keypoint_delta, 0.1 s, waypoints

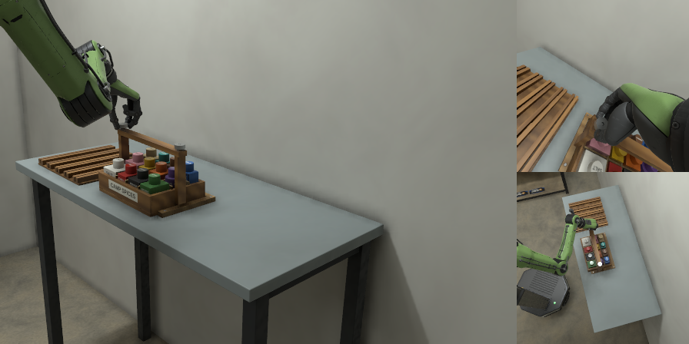R -370 377 1524, -3 100 2, 73 1 68, 20, tips 14 28 124, 24 62 125, 6 64 125, -10 41 63. Base. Camera 557, 1 32 95, 100 -4 0

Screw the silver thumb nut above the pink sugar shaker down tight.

R519502489473493541463499499t502512497i499494498m500496498r500500496 B500500500
